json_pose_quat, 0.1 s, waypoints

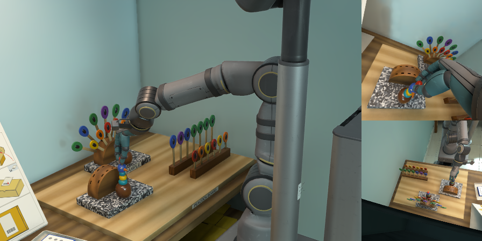R 458 66 155, 10 18 -98, 87 -50 0, 8, tips 13 29 104, 18 49 105, 4 50 106. Base. Camera -407 950 717, 56 -75 -35, -81 -59 -2
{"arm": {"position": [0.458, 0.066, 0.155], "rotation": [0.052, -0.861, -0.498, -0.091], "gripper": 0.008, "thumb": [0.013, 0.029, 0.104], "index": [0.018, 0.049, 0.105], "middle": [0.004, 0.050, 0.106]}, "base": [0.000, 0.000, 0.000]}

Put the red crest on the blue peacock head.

{"arm": {"position": [0.458, 0.067, 0.153], "rotation": [0.054, -0.859, -0.502, -0.091], "gripper": 0.000, "thumb": [0.014, 0.038, 0.101], "index": [0.017, 0.046, 0.104], "middle": [0.004, 0.045, 0.103]}}
